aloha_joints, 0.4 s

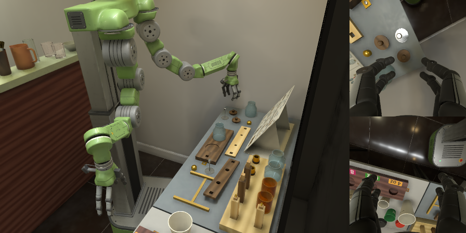R joints 87 -28 59 81 120 148 -57, 93 -529 151, 1 0 -100, 0 100 0, 126, tips 18 -74 147, 18 74 147, -18 74 147, -18 -74 147. L joints 28 20 20 61 135 126 60, 518 432 101, 1 0 -100, -68 74 -1, 57, tips 18 36 147, 18 -36 147, -18 -36 147, -18 37 147. Torso joints 736. Base. Camera 488 -1137 878, -19 84 -51, 98 19 -6
[0.483, 0.353, 0.346, 1.069, 2.364, 2.203, 1.051, 0.45, 0.018, 0.036, 0.147, 0.018, -0.036, 0.147, -0.018, -0.036, 0.147, -0.018, 0.037, 0.147, 1.515, -0.487, 1.035, 1.420, 2.088, 2.587, -0.998, 1.00, 0.018, -0.074, 0.147, 0.018, 0.074, 0.147, -0.018, 0.074, 0.147, -0.018, -0.074, 0.147, 0.736, 0.000, 0.000, 0.000]

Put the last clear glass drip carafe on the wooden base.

[0.488, 0.340, 0.356, 1.081, 2.359, 2.214, 1.040, 0.45, 0.018, 0.036, 0.147, 0.018, -0.037, 0.147, -0.018, -0.037, 0.147, -0.018, 0.036, 0.147, 1.526, -0.493, 1.040, 1.423, 2.090, 2.589, -1.009, 1.00, 0.018, -0.074, 0.147, 0.018, 0.074, 0.147, -0.018, 0.074, 0.147, -0.018, -0.074, 0.147, 0.736, 0.073, -0.022, -0.004]
